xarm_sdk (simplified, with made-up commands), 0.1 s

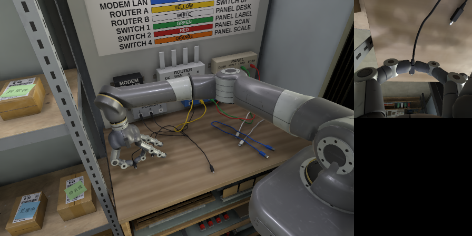R 590 269 74, -16 -6 -99, -15 -98 9, 5, tips 0 -16 157, 30 126 155, 0 12 159, -30 114 166. Base. Camera 2 438 711, 68 -44 -59, -56 -82 -4
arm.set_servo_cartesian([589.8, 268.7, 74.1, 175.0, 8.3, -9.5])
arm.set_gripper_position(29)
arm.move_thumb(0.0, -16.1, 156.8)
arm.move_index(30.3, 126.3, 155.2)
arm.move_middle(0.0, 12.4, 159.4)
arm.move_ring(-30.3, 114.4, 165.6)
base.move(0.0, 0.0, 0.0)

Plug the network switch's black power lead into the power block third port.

arm.set_servo_cartesian([620.0, 249.4, 85.0, 174.9, 8.0, 6.9])
arm.set_gripper_position(0)
arm.move_thumb(0.0, 2.6, 145.1)
arm.move_index(30.3, 126.7, 154.9)
arm.move_middle(0.0, -17.0, 137.7)
arm.move_ring(-30.3, 119.9, 160.9)
